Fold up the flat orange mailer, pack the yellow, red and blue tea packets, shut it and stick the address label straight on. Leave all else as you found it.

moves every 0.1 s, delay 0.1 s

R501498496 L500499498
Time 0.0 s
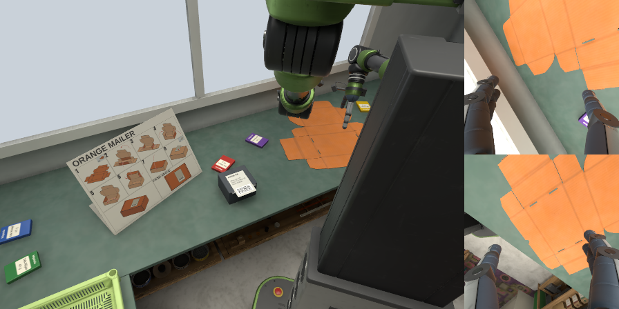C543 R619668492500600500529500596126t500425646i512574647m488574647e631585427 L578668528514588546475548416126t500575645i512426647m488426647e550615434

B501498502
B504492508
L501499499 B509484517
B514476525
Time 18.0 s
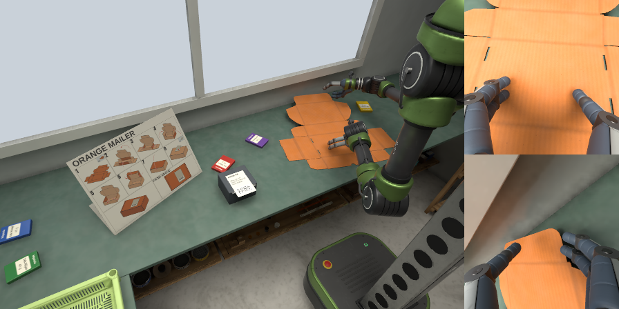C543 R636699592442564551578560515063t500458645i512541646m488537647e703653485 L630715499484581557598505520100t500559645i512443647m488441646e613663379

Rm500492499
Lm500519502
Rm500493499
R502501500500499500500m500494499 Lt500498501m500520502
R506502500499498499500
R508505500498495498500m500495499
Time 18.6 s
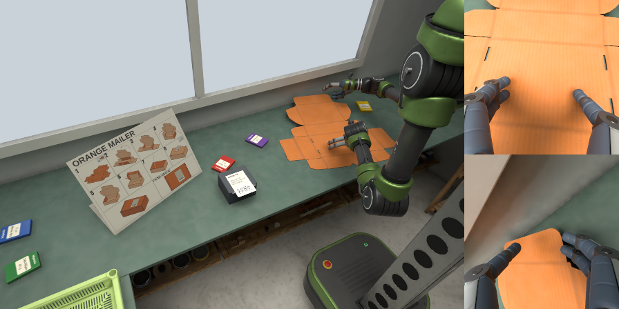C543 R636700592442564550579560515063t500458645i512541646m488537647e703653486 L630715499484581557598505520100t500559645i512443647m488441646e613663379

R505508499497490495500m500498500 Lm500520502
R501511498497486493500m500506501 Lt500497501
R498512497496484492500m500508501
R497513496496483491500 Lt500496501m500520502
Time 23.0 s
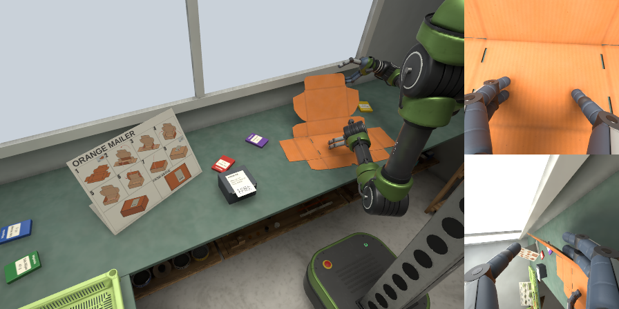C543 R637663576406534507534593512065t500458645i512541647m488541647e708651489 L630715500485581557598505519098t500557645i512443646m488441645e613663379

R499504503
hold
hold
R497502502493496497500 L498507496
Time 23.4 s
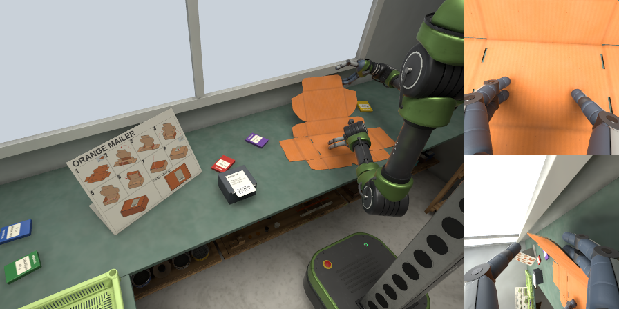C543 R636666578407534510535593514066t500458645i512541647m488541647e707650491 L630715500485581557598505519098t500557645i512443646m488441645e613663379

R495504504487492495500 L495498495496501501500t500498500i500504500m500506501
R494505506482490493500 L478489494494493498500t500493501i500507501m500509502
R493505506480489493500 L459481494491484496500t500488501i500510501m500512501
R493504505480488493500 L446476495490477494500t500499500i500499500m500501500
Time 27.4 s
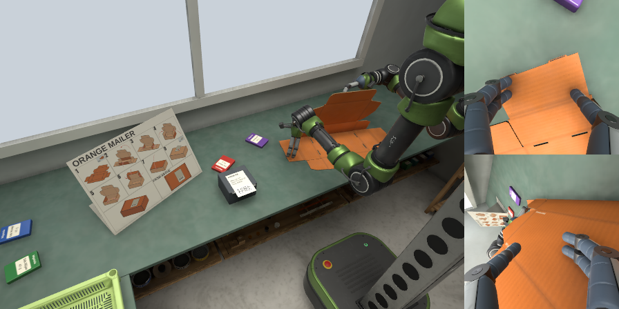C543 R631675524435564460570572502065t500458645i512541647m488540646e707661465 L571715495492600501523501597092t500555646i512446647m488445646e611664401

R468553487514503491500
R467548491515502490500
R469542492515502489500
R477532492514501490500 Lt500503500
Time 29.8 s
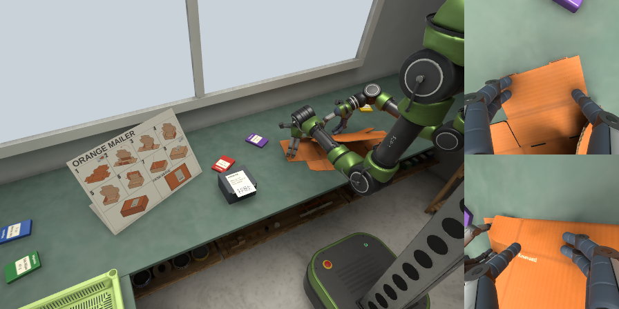C543 R616704513461592494589540522064t500458645i512541647m488537647e706663453 L570715494491600501524501597095t500557645i512446647m488444646e611664401

Rm500524500
Rm500525500 Lt500497501
Lm500511502
Rm500526500
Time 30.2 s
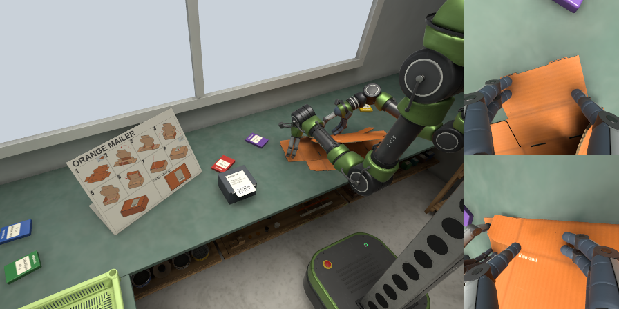C543 R616704513461592494589540522064t500458645i512541647m488538647e706663453 L571715495491600500524502597095t500557645i512446647m488444647e611664402

Lt500496501
Rm500527499
Rm500527499 Lm500512502
Rm500528499
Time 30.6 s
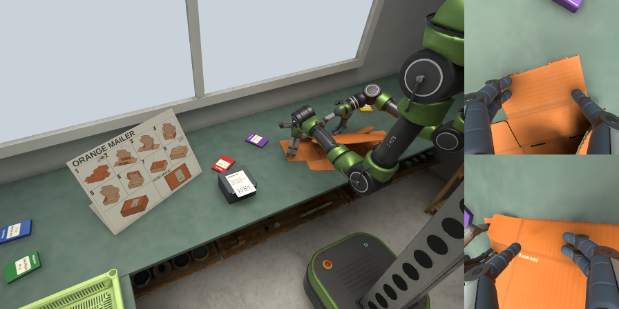C543 R616704513461592494589540522064t500458645i512541647m488538647e706663453 L571715495491600500524502597095t500557645i512446647m488444647e611664402

R501509497499500501500 Lt500495501m500512501
Rm500529498
R501509498 Lm500513501
Rm500529498
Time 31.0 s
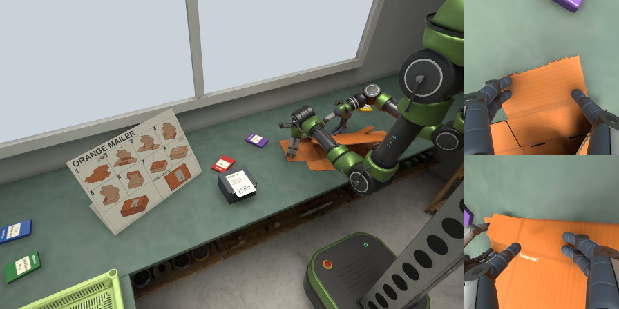C543 R616704513460592494589540522064t500458645i512541647m488539647e706663453 L571715495491600501524502597095t500557645i512446647m488444646e611664401

Rm500529498 Lt500494501
Rm500530498 Lm500514502
R501509498
Rm500530497 Lt500493501
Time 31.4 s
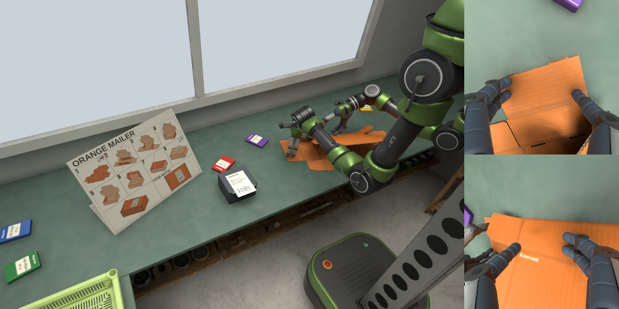C543 R616704513460592494589540522065t500458645i512541647m488539647e706663453 L571715495491600501524501597095t500557645i512446647m488444646e611664401

Lm500515502
Rm500530497
Rm500530497 Lt500492501
Lm500516502
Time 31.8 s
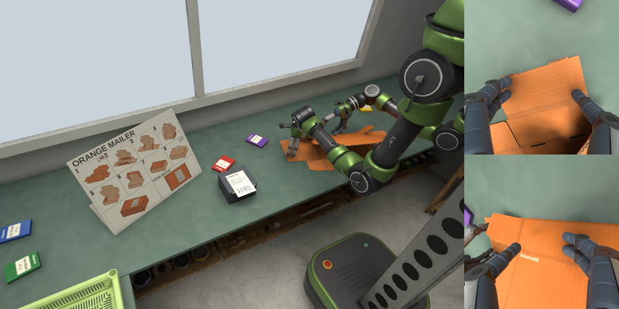C543 R615704513460591494589540522065t500458645i512541647m488541646e706663453 L571715495491600501524501597095t500557645i512446647m488444646e611664401

Rm500530497
hold
R502507500498500502500 Lt500492502m500517502
R502500508493500507500 Lt500491502
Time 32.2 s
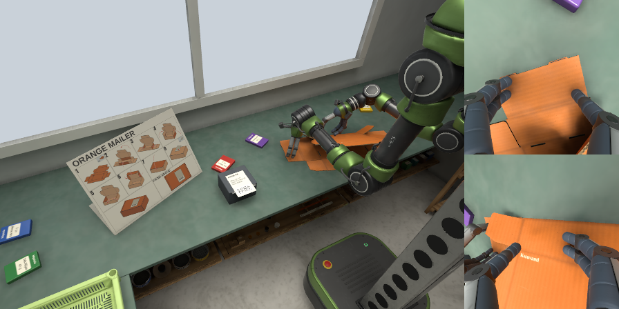C543 R615704513460591494589540522066t500458645i512541647m488541646e706663452 L571715495491600501524501597095t500557645i512446647m488444646e611664401

R503492515489501512500 Lm500518502
R507485518485500515500
R512478517483500516500m500515498
R521469513483499515500m500504500 Lt500491501m500519502
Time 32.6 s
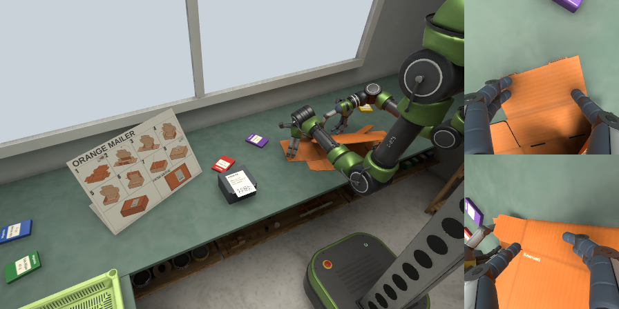C543 R616702516452586486585550517075t500458645i512541647m488561646e705663456 L571715495491600501524501597094t500556646i512446647m488444646e611664401

R527462510484499513500m500496501 Lt500491501
R530457509485498510500m500490502 Lm500520502
R528455510487498509500m500486502 Lt500491501m500521502
R524456511489497507500m500484501
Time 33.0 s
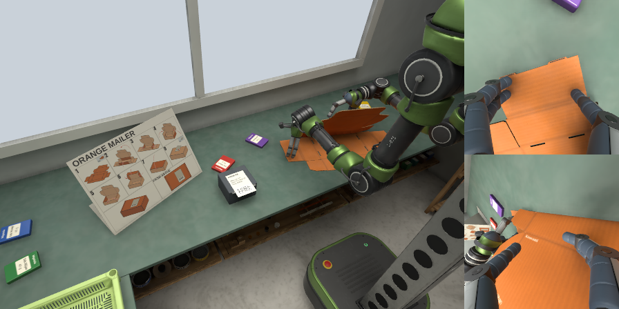C543 R624690519440574470576565508076t500458645i512541647m488562646e706663459 L571715495491600501524501597094t500556645i512446647m488443646e611664401

R521458513490497507500m500485500 Lm500522502
R517462514492497506500m500489500
R514465516493497506500 Lt500490501
R511468518495498506500m500497500 Lm500523502
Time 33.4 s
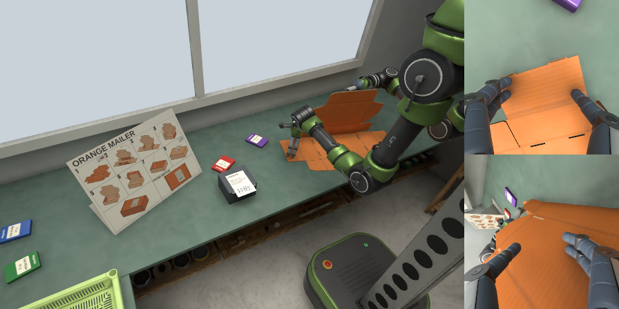C543 R631676523435565460570571502067t500458645i512541647m488544647e707661465 L571715495491600501524501597094t500556645i512446647m488444646e611664401

R507469520497499507500
R505471523499501508500 Lm500524502
R503472525499501509500
R503475528500502510500
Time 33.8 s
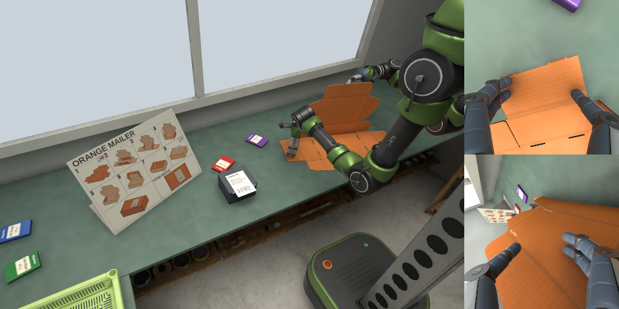C543 R635665529431558457564577500066t500458645i512541647m488541647e706659471 L571715495491600501524501597094t500556645i512446647m488443646e611664401

R502478530500503510500 Lm500525501
R501482532501504509500
R501485534501505509500 Lt500489502m500526501
R501490536502506509500
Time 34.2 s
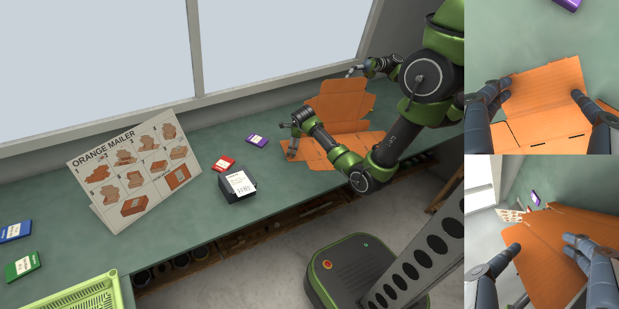C543 R635657539424549459555583498066t500458645i512541647m488541647e706656479 L571715495491600500524502597094t500556645i512446647m488444647e611664401

R501494535502507508500
R500498525 Lm500527501
R499499513501503503500 Lm500527500
R499500504
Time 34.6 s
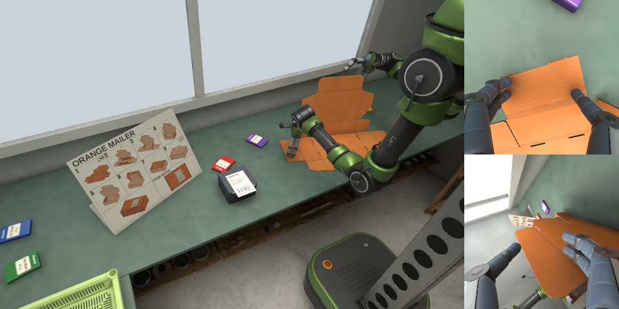C543 R636654550417543465547588496066t500458645i512541647m488541647e706653485 L571715495491600501524501597094t500556646i512446647m488444647e611664401

Lm500528500
Lt500489501
hold
Lm500525501
hold
R497501500
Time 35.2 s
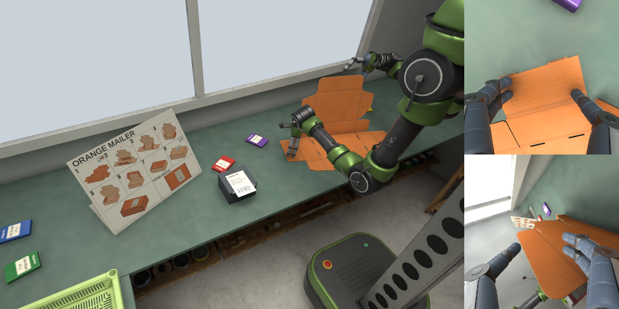C543 R636654551416542466546589496066t500458645i512541647m488541647e706653485 L571715495491600501523501597092t500556646i512446647m488447646e611664401

hold
Lm500524501
Lt500488501
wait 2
R518514500t500495500i500505500m500505500 L501496496
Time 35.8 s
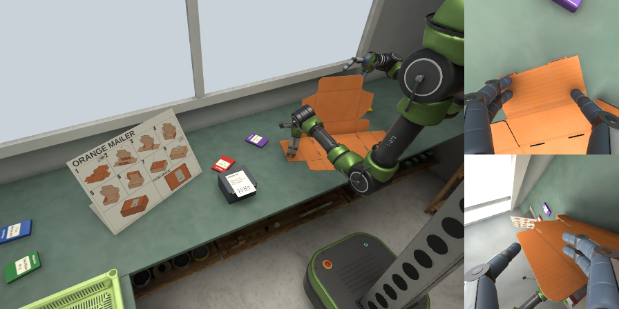C543 R636654551416542466546589496066t500458645i512541647m488541647e706653485 L571715495491600501523501597092t500555646i512446647m488446646e611664401

R537528500t500486500i500514500m500513500 L501479496
R553540502t500479500i500521500m500521500 L501476498m500519501
R559543503t500475500i500521500m500525499 Lt500503500m500492500
R559545507t500482500i500517500m500521499 Lt500509499m500480499
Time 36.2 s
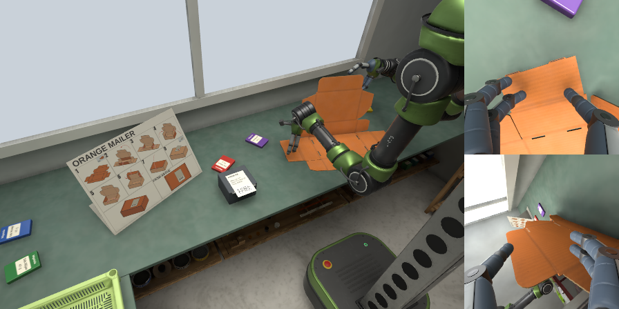C543 R647663552416542466546589496098t500442646i512557647m488557647e710654484 L570710494491600500523502597070t500545647i512446647m488469648e611664401

R553545515t500488500i500513500 Lt500510499m500480499
R533537527t500494500i500508500 L500499499m500487499
R513528538
R491512535i500501500
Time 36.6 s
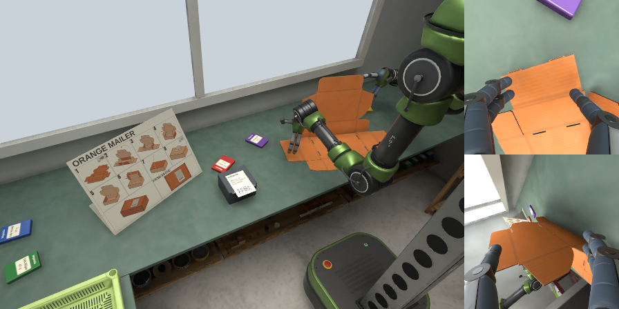C543 R662677558416541466545589495126t500425646i512573647m488574646e715651491 L571709494491600500523502597091t500554646i512446647m488448647e611664401

R474494522
R476484497
R495484469
R518490449
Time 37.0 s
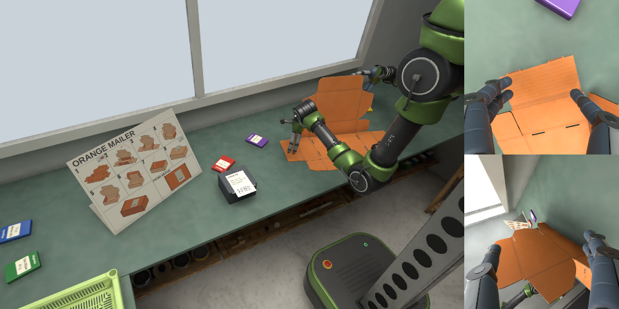C543 R656676565416542465546589496126t500425646i512574647m488574646e713643502 L571709494491600500523502597092t500555646i512446647m488447647e611664401

R535496440
R535500448
R523501467
R510501484
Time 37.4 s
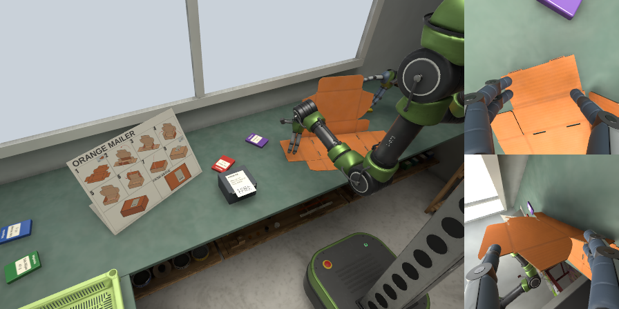C543 R666675548416543466546588496126t500425646i512574647m488574646e716655482 L571709494491600500523502597092t500555646i512446647m488447647e611664401

hold
hold
hold
R501499498
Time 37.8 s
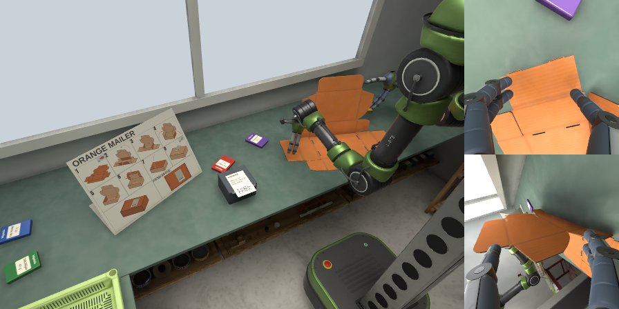C543 R667675546416542466546589496126t500425646i512574647m488574646e717657478 L571709494491600500523502597092t500555646i512446647m488447647e611664401

hold
R501499498
R502498498 L500499498
hold
R502499498
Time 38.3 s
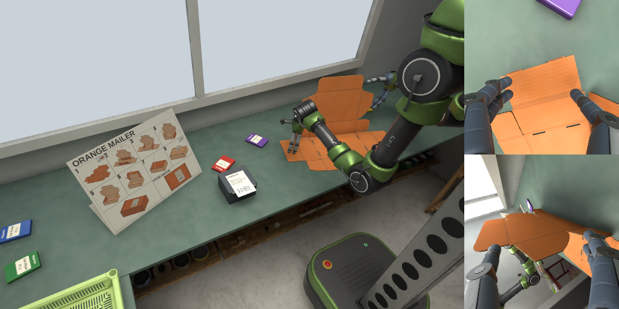C543 R667675546416542466546589496126t500425646i512574647m488574646e717657478 L571709494491600500523502597092t500555646i512446647m488447647e611664401

hold
hold
hold
R500499499 B500500499
B497505491
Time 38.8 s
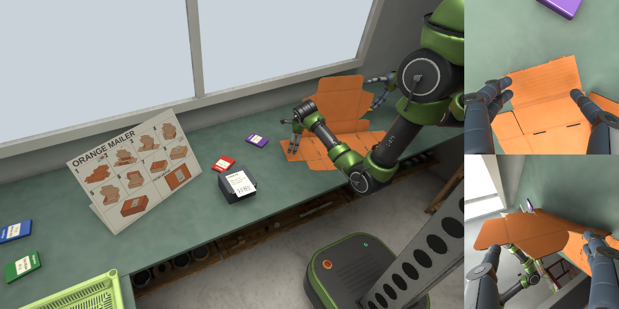C543 R668675545416542466546589496126t500425646i512574647m488574646e717657478 L571709494491600500523502597092t500555646i512446647m488447647e611664401

B492515476
B487525458
B483533446
B481537440
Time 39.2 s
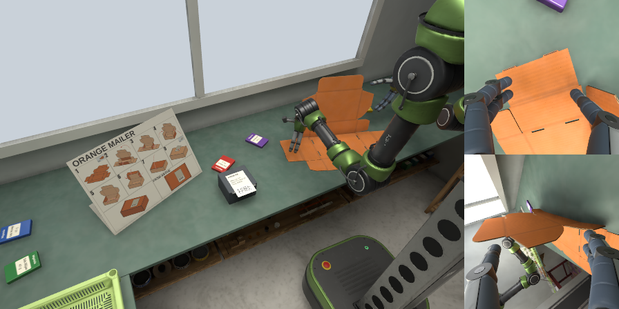C543 R675675541414542471545589492126t500425646i512574647m488574646e719657469 L574709496491600500530502595092t500555646i512446647m488447647e608664400

L499500498 B481537440
B484532447
B488523460
B494512477
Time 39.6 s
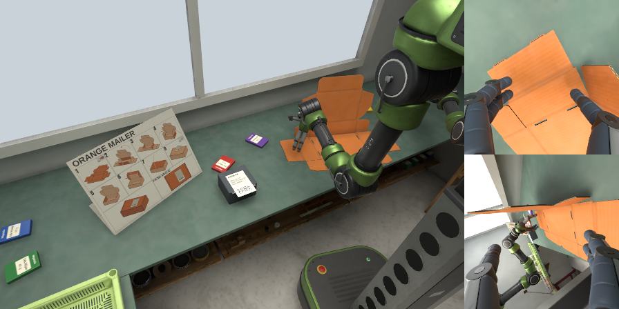C543 R687675524410542487544589485126t500425646i512574647m488574646e719657447 L581709497491600502546502589092t500555646i512446647m488447647e598664398

hold
R503501501500500500500
hold
hold
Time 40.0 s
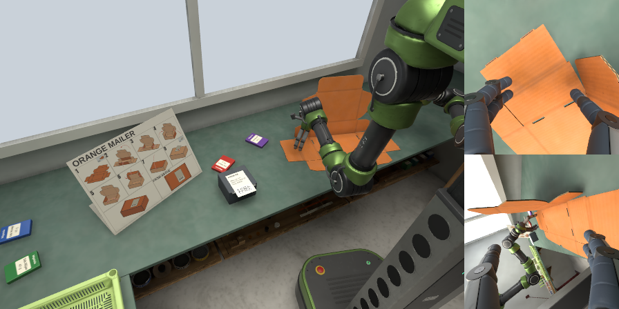C543 R691675521410542491543589483126t500425646i512574647m488574646e719657443 L583709499491600502549502587092t500555646i512446647m488447647e596664398

hold
hold
hold
hold
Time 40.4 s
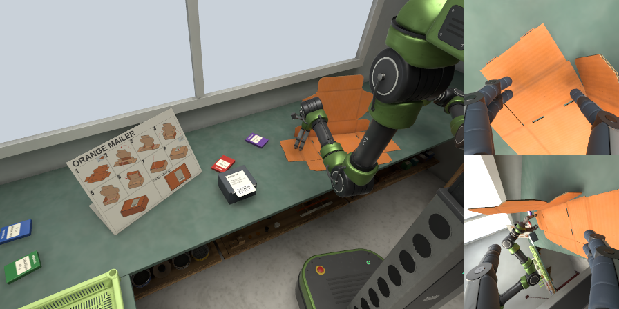C543 R691675521410542491543589483126t500425646i512574647m488574646e719657443 L583709499491600503549502587092t500555646i512446647m488447647e596664398

hold
hold
hold
hold
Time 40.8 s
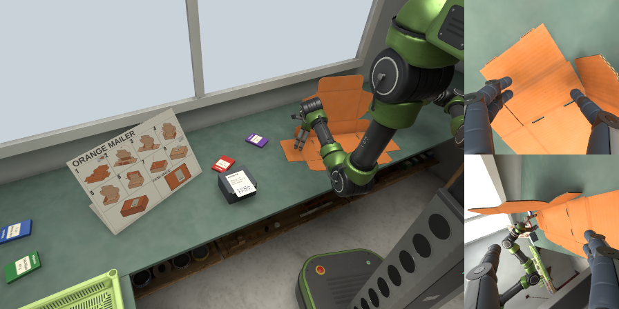C543 R691675521410542491543589483126t500425646i512574647m488574646e719657443 L583709499491600502549502587092t500555646i512446647m488447647e596664398

R499507496497507493500 L480499496
R498516494493513485500 L461500493
R497522491490519479500 L446499491
R496524490489521477500 L444499490
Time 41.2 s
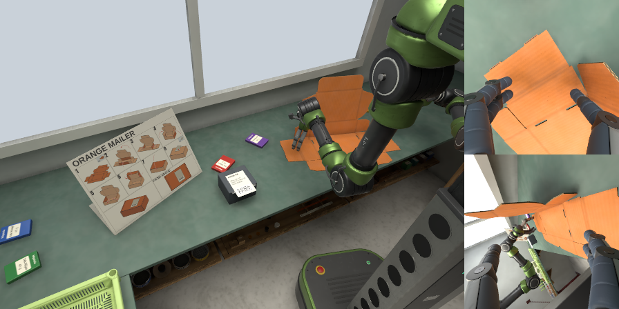C543 R691677521412548494548585478126t500425646i512574647m488574646e718659439 L578709498491600502549502587092t500555646i512446647m488447647e595664398

R496524489489521476500 L459499493
R496525490489521477500
R496525491489521477500 L492500498
R497525491489521477500
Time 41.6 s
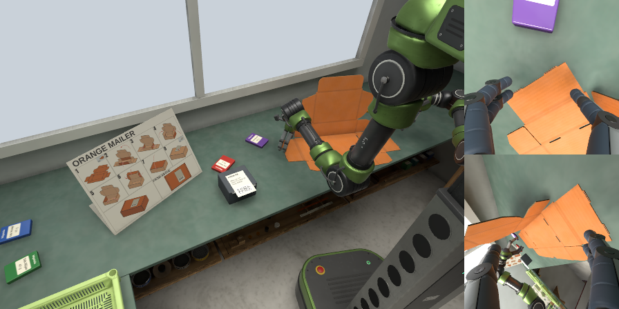C543 R689686518428569505560566455126t500425646i512574647m488574646e712663425 L564709496492600503549502587092t500555646i512446647m488447647e593664400

R497525491489521476500
R497525491489522476500
R496525491490522476500
R496525492490521476500
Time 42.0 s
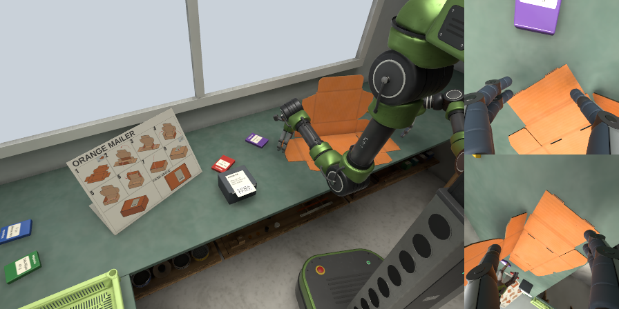C543 R689695515451587509562542433126t500425646i512574647m488574646e708664415 L563709496492600502549502587092t500555646i512446647m488447647e593664400

R496526492490521476500
R497526493489521476500
R497526494489521476500
R497525495490520477500
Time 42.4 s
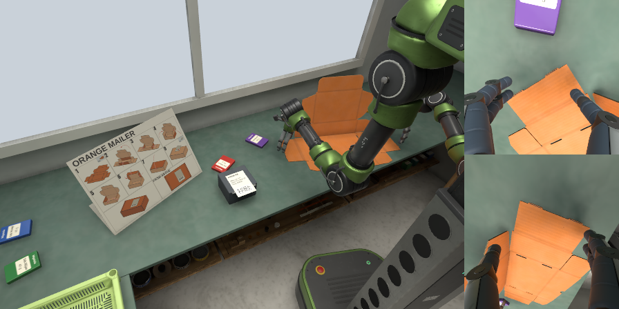C543 R688705513478597506551517416126t500425646i512574647m488574646e706665409 L563709496491600502549502587092t500555646i512446647m488447647e593664400

R498518497494514483500
R499509499497508491500
hold
R501500499500501499500
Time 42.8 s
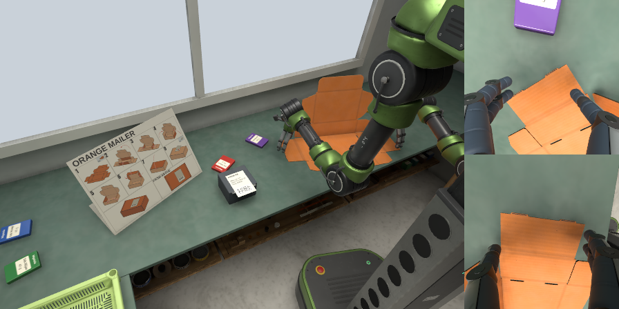C543 R688711512499600499537499407126t500425646i512574647m488574646e706665411 L563709496491600502549502587092t500555646i512446647m488447647e593664400

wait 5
R500499500
hold
hold
Rt500499499i500502499m500502500
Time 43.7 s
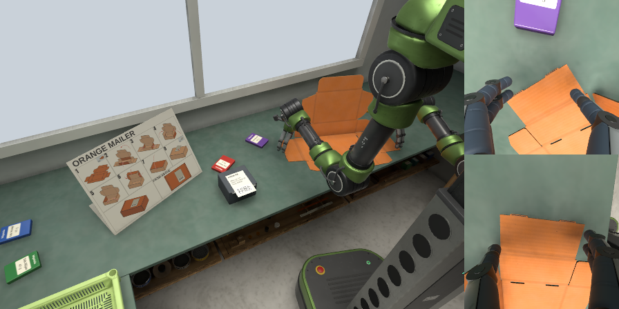C543 R688711512500600499536499407126t500425646i512574647m488574646e706665411 L563709496491600502549502587092t500555646i512446647m488447647e593664400

Rt500491495i500509495m500509496
Rt500481489i500519489m500519490
Rt500476484i500524485m500524485
Rt500481486i500520486m500520486
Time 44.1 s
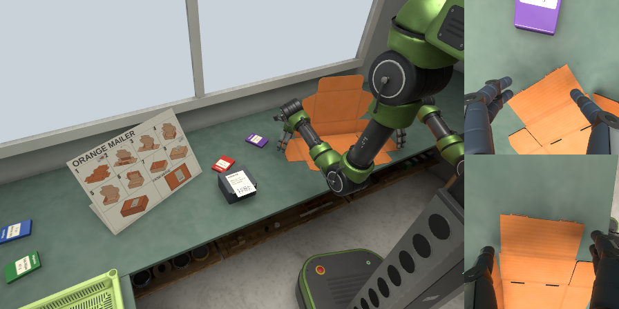C543 R688711512500600499536499407126t500412639i512586640m488587641e706665411 L563709496491600502549502587092t500555646i512446647m488447647e593664400

Rt500489490
Rm500505495
R500500499
Ri500501499
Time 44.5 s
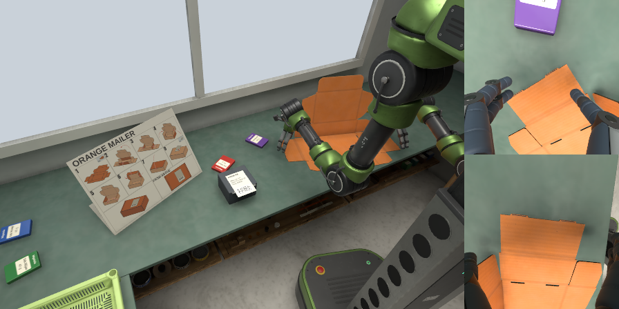C543 R688711512500600499536499407126t500397627i512601629m488602629e706665411 L563709496491600502549502587092t500555646i512446647m488447647e593664400

R500503499t500506504i500494503m500495503
R500507499i500494504
R501512499t500506504i500494504m500494504
R501514499t500504502i500496502m500494503
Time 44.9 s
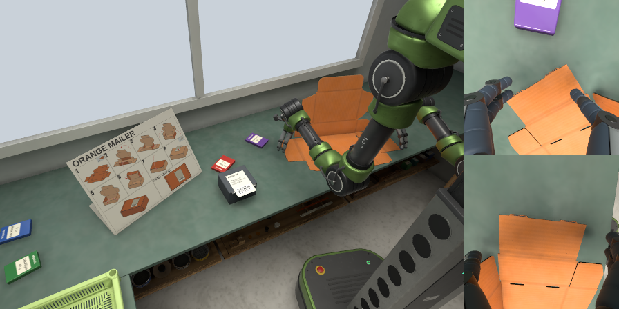C543 R688713512500600499536499407126t500403631i512596633m488598632e706665411 L563709496491600502549502587092t500555646i512446647m488447647e593664400

R501516499i500497502m500498502
R500516499t500501501i500498501m500497501
R500513499t500508506i500491506m500490506
R500507499t500512509i500489508m500489507
